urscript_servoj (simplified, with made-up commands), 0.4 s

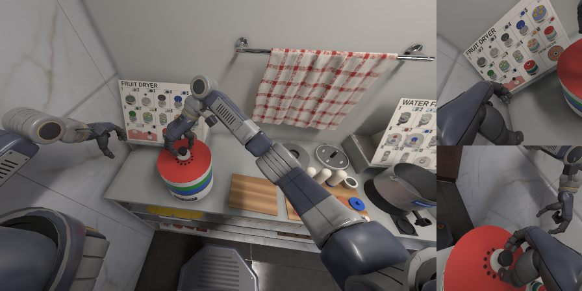R joints -18 71 -40 51 75 -96 -64, 446 172 1062, 0 0 -100, -53 85 0, 38, tips 15 20 125, 24 74 125, 6 73 125, -10 40 66, -22 39 60. L joints 97 85 -83 110 77 -62 18, 429 414 1073, 0 0 -100, -100 -7 0, 69, tips 15 -5 124, 24 -88 125, 6 -89 125, -10 -40 66, -21 -39 59. Torso joints 644. Base. Head 5 50. Camera 110 9 1501, 64 6 -77, 9 -100 0
right: servoj([-0.3132, 1.2324, -0.6913, 0.8836, 1.3129, -1.6793, -1.1100])
right: rq_move(153)
right: set_thumb([0.015, 0.020, 0.125])
right: set_index([0.024, 0.074, 0.125])
right: set_middle([0.006, 0.073, 0.125])
right: set_ring([-0.010, 0.040, 0.066])
right: set_little([-0.022, 0.039, 0.060])
left: servoj([1.6859, 1.4907, -1.4497, 1.9147, 1.3423, -1.0900, 0.3216])
left: rq_move(73)
left: set_thumb([0.015, -0.005, 0.124])
left: set_index([0.024, -0.088, 0.125])
left: set_middle([0.006, -0.089, 0.125])
left: set_ring([-0.010, -0.040, 0.066])
left: set_little([-0.021, -0.039, 0.059])
set_torso([0.644])
set_base([0.000, 0.000, 0.0000])
set_head([0.0881, 0.8732])

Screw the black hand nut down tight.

right: servoj([-0.4035, 1.3394, -0.6978, 0.6257, 1.3756, -1.8096, -1.4673])
right: rq_move(152)
right: set_thumb([0.015, 0.020, 0.124])
right: set_index([0.024, 0.073, 0.125])
right: set_ring([-0.010, 0.040, 0.065])
right: set_little([-0.021, 0.039, 0.060])
left: servoj([1.6850, 1.4921, -1.4491, 1.9171, 1.3415, -1.0912, 0.3252])
left: set_index([0.024, -0.089, 0.125])
left: set_ring([-0.010, -0.040, 0.065])
set_base([0.000, 0.000, -0.0002])
set_head([0.0901, 0.8703])
